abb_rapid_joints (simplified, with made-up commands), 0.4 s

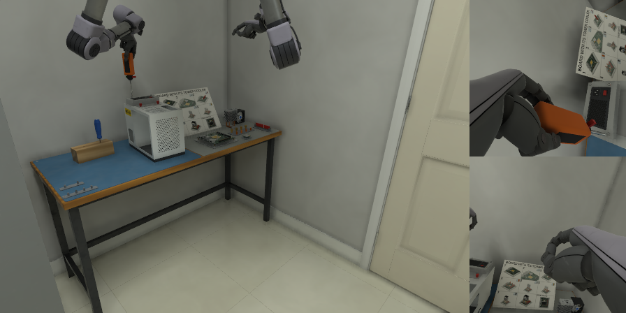R joints -7 21 136 62 -65 -6, 418 -141 1331, 13 60 -79, 75 46 47, 0, tips 33 78 95, 26 110 121, 5 40 64, -11 38 58, -27 36 55. L joints -10 29 125 3 -81 16, 415 426 1244, -3 28 -96, -99 -13 -1, 35, tips 11 -20 124, 22 -69 126, 5 -71 125, -12 -43 56, -28 -40 51. Torso joints 802. Base. Camera -1040 -328 1353, 91 13 -38, 14 -99 1
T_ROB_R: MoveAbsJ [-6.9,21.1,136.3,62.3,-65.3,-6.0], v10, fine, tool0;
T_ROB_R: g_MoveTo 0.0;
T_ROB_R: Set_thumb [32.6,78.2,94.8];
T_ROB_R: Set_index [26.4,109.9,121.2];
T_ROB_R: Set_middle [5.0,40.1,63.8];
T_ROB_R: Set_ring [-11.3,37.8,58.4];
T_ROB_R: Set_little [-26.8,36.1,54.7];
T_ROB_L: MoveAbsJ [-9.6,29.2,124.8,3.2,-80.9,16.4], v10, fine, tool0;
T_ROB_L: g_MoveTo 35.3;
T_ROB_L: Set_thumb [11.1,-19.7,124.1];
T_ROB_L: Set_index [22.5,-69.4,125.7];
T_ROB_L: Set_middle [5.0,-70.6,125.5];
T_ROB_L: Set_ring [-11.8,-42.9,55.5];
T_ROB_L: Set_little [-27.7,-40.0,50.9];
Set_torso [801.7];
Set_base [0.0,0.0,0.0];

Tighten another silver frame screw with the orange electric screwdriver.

T_ROB_R: Set_thumb [32.8,78.2,94.8];
T_ROB_R: Set_index [26.0,110.0,121.1];
T_ROB_R: Set_middle [5.0,40.2,64.0];
T_ROB_R: Set_ring [-11.1,37.9,58.3];
T_ROB_R: Set_little [-26.6,35.4,55.3];
T_ROB_L: MoveAbsJ [-4.3,38.3,117.7,18.2,-73.2,8.0], v150, fine, tool0;
T_ROB_L: g_MoveTo 20.1;
T_ROB_L: Set_thumb [19.8,-66.0,105.0];
T_ROB_L: Set_index [20.5,-45.8,117.6];
T_ROB_L: Set_middle [5.0,-48.4,116.1];
T_ROB_L: Set_ring [-11.7,-42.9,55.4];
T_ROB_L: Set_little [-27.5,-40.1,50.9];
Set_base [-0.1,0.3,0.0];
